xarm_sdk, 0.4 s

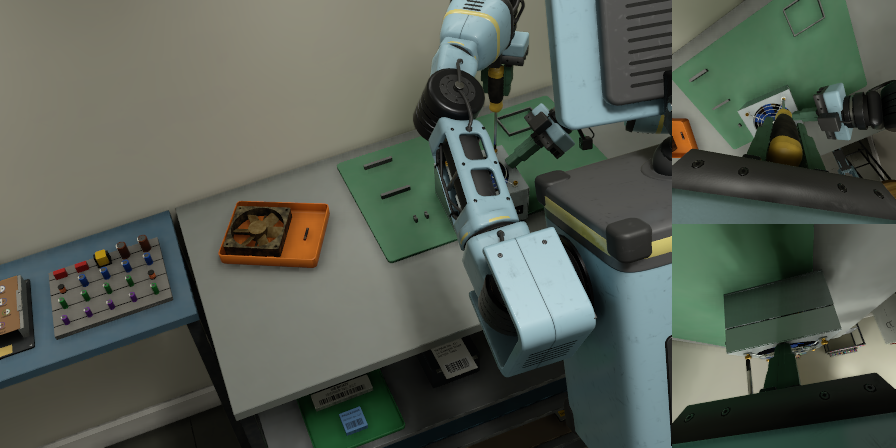R 554 22 113, 2 81 -59, -100 2 0, 0. L 612 36 270, 0 -1 -100, -61 -79 1, 31. Base. Camera -572 575 1235, 69 -10 -71, -26 -96 -13
right.set_servo_cartesian([553.7, 22.2, 112.8, 180.0, 53.7, -91.4])
right.set_gripper_position(0)
left.set_servo_cartesian([612.1, 36.2, 269.7, 179.7, -0.3, -37.9])
left.set_gripper_position(237)
base.move(0.0, 0.0, 0.0)

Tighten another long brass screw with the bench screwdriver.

right.set_servo_cartesian([553.3, 21.5, 104.9, 179.4, 52.7, -91.8])
left.set_servo_cartesian([613.8, 40.4, 269.5, 179.5, -0.1, 16.7])
left.set_gripper_position(0)
base.move(-0.1, 0.1, 0.0)
